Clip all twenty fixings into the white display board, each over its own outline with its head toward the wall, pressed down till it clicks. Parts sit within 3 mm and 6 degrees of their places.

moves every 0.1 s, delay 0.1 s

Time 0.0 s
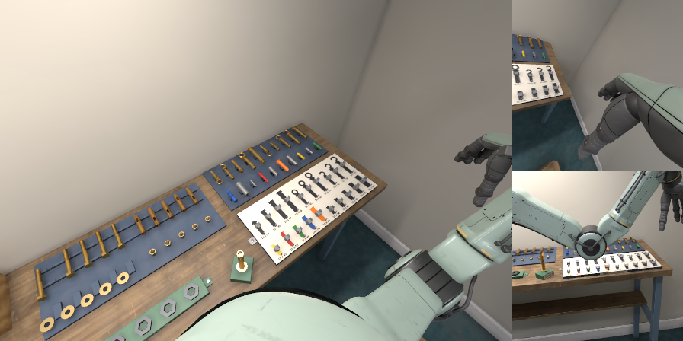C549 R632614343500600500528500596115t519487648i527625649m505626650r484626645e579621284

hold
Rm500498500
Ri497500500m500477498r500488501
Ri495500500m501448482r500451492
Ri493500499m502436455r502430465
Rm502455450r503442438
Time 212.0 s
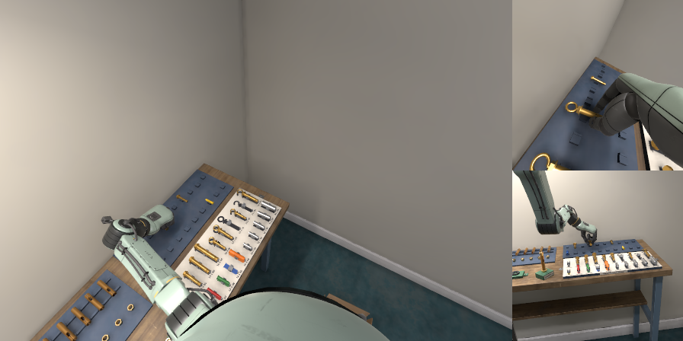C549 R410714367486598515554495584001t519541649i521569651m508553579r487549571e471657273

R549478501t501509498i502490497
R552484502500500501500t501511497i502489496m500501498r500501498
R554490503t502512496i502488496r500502498
R554494503501500500500t502514496i502486495
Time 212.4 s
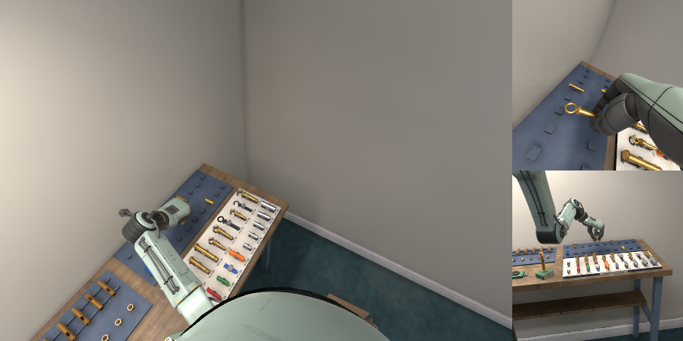C549 R434704368484598515554496584001t519541649i522569650m508554577r487551568e485663266

R554497502501500500500t502515495i502485494m500500499
R555500501501500501500
R554503502i502485495
R553506502
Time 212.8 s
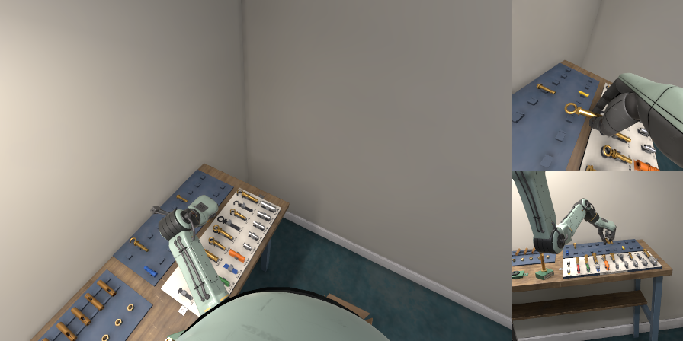C549 R455704369483597516554496584000t519542648i522568650m508554576r487552567e496666257

R548511502501501500500
R540515501
R527516500
R514514500
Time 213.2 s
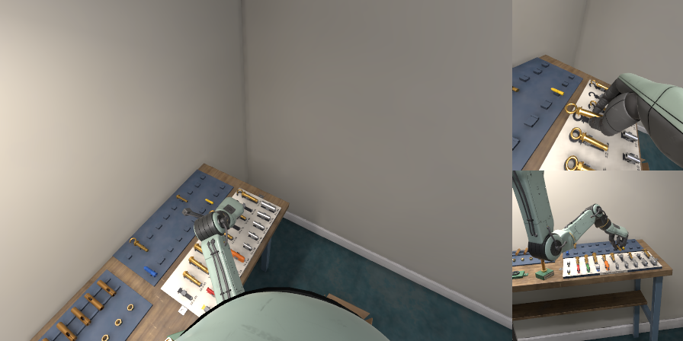C549 R475709370482597517554495584000t519542648i522569650m508554576r487552567e501667251

R505509500
R501503501
hold
hold
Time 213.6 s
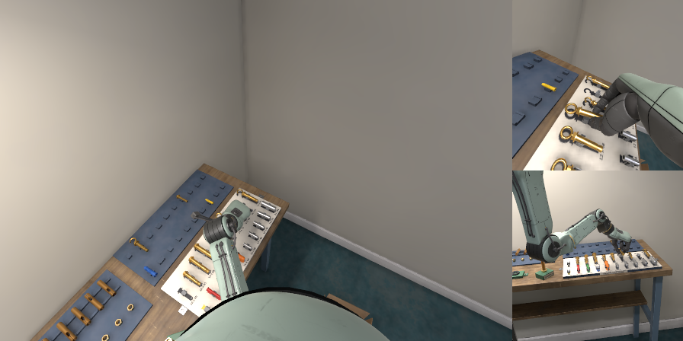C549 R477712370483597517555495584000t519542648i522569650m508554576r487552567e502667251

hold
R501506499502503504500
R501512499503505507500t503511497i502488496
R501512499t501504499i501496499
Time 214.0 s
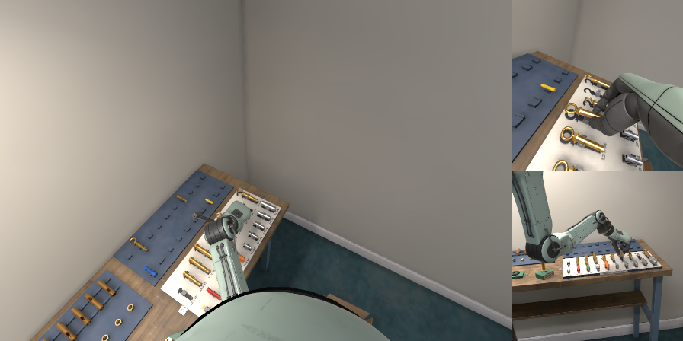C549 R477715370478596520558496581000t519542648i522569650m508554576r487552567e502667249

R500508500501501501500t500501500i500499500
R501506500t500501500i500499500
R501503499t500501500i500499500
R501501499t500501499i500499499
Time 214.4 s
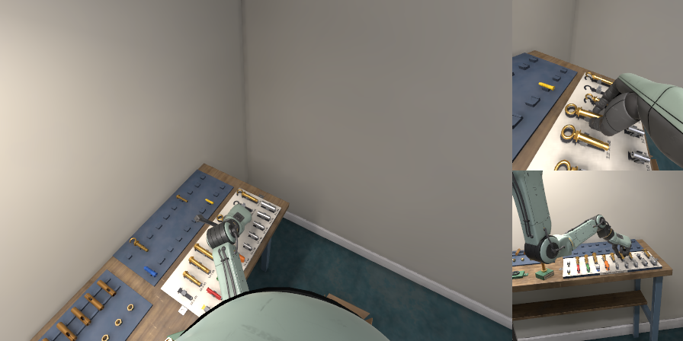C549 R478718370478595521559496581003t519540649i521570651m508554576r487552567e502667248

Rt500499499i500501499
Rt500494499i499506499m500500501r500499501
Rt500494500i499508499m500499506r500498506
Ri499505500m500499505
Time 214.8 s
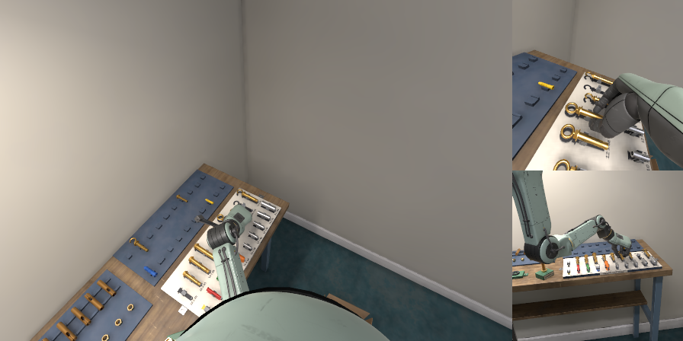C549 R478718370478595521559496581009t519536648i521575650m508553578r487550569e502667248

Rt501500500i500501500m500499508r500499507
Rt501502500m500500505r500499506
Rm500501505r500499505
Rm500500503r500499503
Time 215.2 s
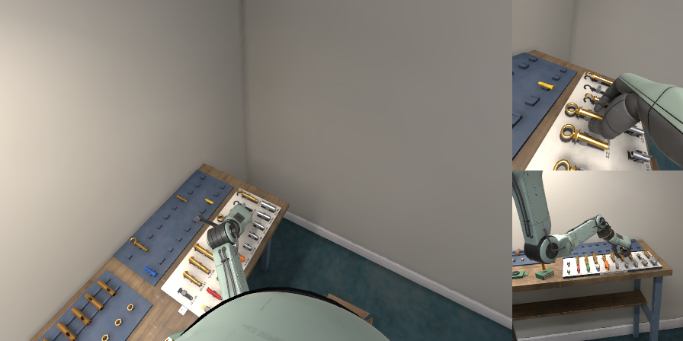C549 R478718370478595521559496581009t519536648i521577650m508553586r487548578e502667248

Rm499500503r500500502
R500498500
R499489501496498496500m500500502
R496481500490496491500
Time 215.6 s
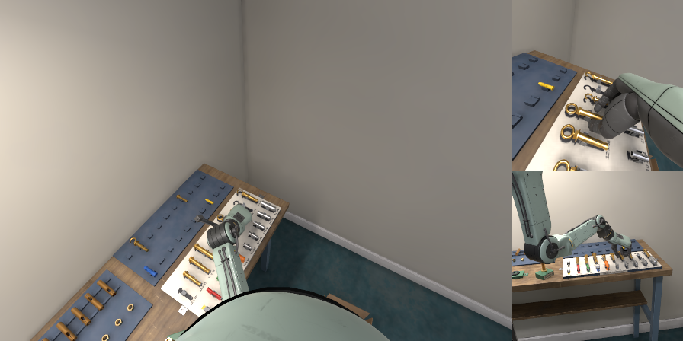C549 R478716370480596519558496582009t520536648i521577650m508552588r487549580e502667250

R487484497485494487500
R480492495483493485500
R485500496488495489500
R495505498
